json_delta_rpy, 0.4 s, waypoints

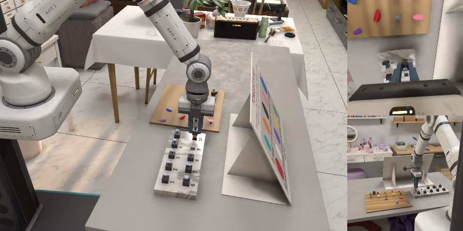R 614 -13 65, 1 0 -100, 100 -9 1, 18. Base. Camera 606 -848 699, -6 82 -57, 100 9 1

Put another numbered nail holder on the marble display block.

{"arm": {"position": {"x": 0.5, "y": 0.2, "z": -3.0}, "grip": 0.12}, "base": {"forward": -0.1, "left": 0.0, "turn_left": 0.0}}
